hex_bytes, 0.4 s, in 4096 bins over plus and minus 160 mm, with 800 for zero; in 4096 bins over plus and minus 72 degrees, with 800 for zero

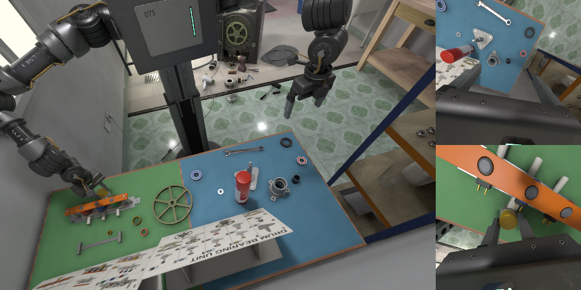R -574 803 346, 0 100 0, -57 0 -82, 37. L 249 467 473, 0 100 0, 92 0 39, 110. Base. Camera 852, -5 81 59, 100 6 0

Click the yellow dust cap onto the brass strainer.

8038037DF8008008008D0800800800800800800000800800800
